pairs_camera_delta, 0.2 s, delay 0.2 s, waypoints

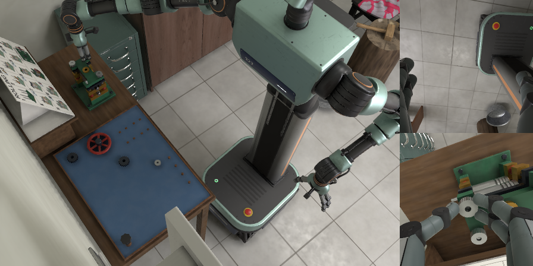R -475 -325 1804, -2 49 87, 39 80 -45, 17, tips 0 -18 145, 12 16 146, -12 18 147. L 431 235 1703, -2 46 89, -68 -66 32, 126, tips 0 75 145, 12 -74 147, -12 -74 147. Base. Camera 2446, 2 -46 -89

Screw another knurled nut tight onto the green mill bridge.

R: position x=+1 y=+1 z=+1 rotation rx=-0.7 ry=+23.7 rz=+45.6 grip=-16 thumb thumb_x=+0 thumb_y=+5 thumb_z=-2 index index_x=+0 index_y=-6 index_z=-2 middle middle_x=+0 middle_y=-3 middle_z=-1 | L: position x=-1 y=+0 z=-1 | base forward=+0 left=+0 turn_left=+0.0
